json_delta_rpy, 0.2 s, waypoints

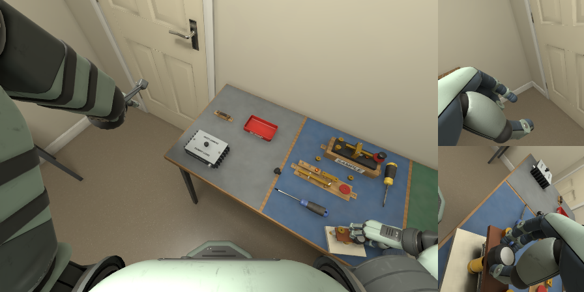R 195 -430 95, -1 1 -100, 59 81 1, 25, tips 12 20 104, 20 57 105, 3 58 105, -8 36 47. L 540 262 330, 53 -19 -83, -56 -81 -18, 18, tips 13 -18 105, 13 -61 106, 6 -37 62, -9 -34 55. Base. Head 0 58. Camera 121 -2 747, 53 0 -85, 0 -100 0

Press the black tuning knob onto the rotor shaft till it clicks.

{"right": {"position": {"x": -0.4, "y": -0.3, "z": -13.5}, "rotation": {"roll": -0.6, "pitch": 0.6, "yaw": 0.4}, "grip": 0.12, "thumb": {"thumb_x": 5.3, "thumb_y": 37.9, "thumb_z": -17.1}, "index": {"index_x": -2.4, "index_y": -17.8, "index_z": -6.6}, "middle": {"middle_x": 0.9, "middle_y": -19.2, "middle_z": -7.6}, "ring": {"ring_x": 0.1, "ring_y": -0.9, "ring_z": -0.1}}, "left": {"position": {"x": 0.9, "y": 0.1, "z": -0.5}, "rotation": {"roll": 0.1, "pitch": 0.3, "yaw": -0.7}, "thumb": {"thumb_x": -0.2, "thumb_y": -0.2, "thumb_z": 0.2}, "index": {"index_x": -0.3, "index_y": -0.6, "index_z": -0.1}, "middle": {"middle_x": 0.0, "middle_y": -0.1, "middle_z": 0.2}, "ring": {"ring_x": 0.0, "ring_y": 0.0, "ring_z": 0.1}}, "base": {"forward": 0.2, "left": 0.5, "turn_left": 0.0}, "head": {"pan": -0.1, "tilt": -0.1}}
